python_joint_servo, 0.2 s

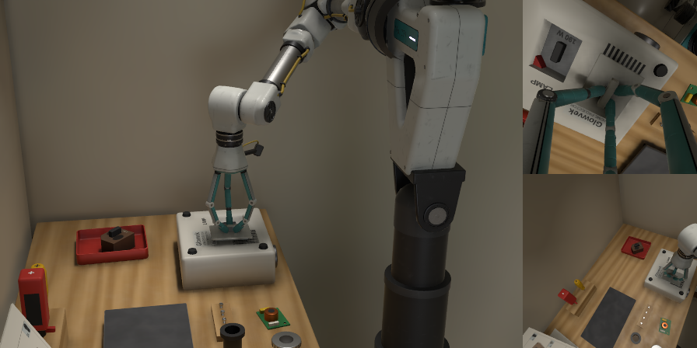R joints 6 86 -49 133 55 -63 -36, 308 -397 116, 0 0 -100, 0 100 0, 13, tips 0 -14 199, 11 7 199, -10 7 199. Torso joints 502. Base. Camera 479 1211 888, -14 -92 -37, -99 15 0
arm.servo_j([0.105, 1.505, -0.849, 2.324, 0.955, -1.106, -0.633])
arm.gripper.move(0.013)
arm.move_thumb(0.000, -0.014, 0.199)
arm.move_index(0.011, 0.007, 0.199)
arm.move_middle(-0.010, 0.007, 0.199)
torso.move(0.502)
base.move(0.000, 0.000, 0.000)

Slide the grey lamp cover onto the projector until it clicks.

arm.servo_j([0.102, 1.581, -0.844, 2.271, 1.037, -1.019, -0.724])
arm.gripper.move(0.000)
arm.move_thumb(0.000, -0.007, 0.197)
arm.move_index(0.007, 0.002, 0.198)
arm.move_middle(-0.007, 0.002, 0.197)
